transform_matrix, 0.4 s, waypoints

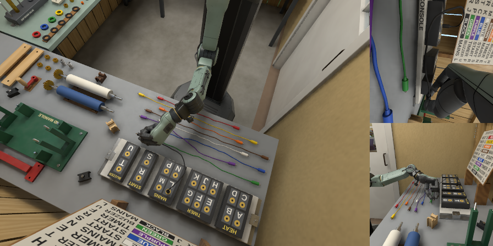R 622 -38 70, 32 -81 -49, 94 31 10, 2, tips 20 41 148, 21 71 149, 8 52 82, -14 49 73. Base. Camera 789 249 852, -36 -19 -91, -50 86 2
matrix: -0.073 0.945 0.319 0.622 0.497 0.312 -0.810 -0.038 -0.864 0.099 -0.493 0.070; gripper: 0.002; thumb: 0.020 0.041 0.148; index: 0.021 0.071 0.149; middle: 0.008 0.052 0.082; ring: -0.014 0.049 0.073
base: 0.000 0.000 0.000

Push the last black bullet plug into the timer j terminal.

matrix: 0.187 0.924 0.333 0.639 0.537 0.188 -0.823 0.002 -0.823 0.332 -0.461 0.089; gripper: 0.000; thumb: 0.020 0.043 0.148; index: 0.021 0.069 0.149; middle: 0.008 0.052 0.083; ring: -0.014 0.049 0.074
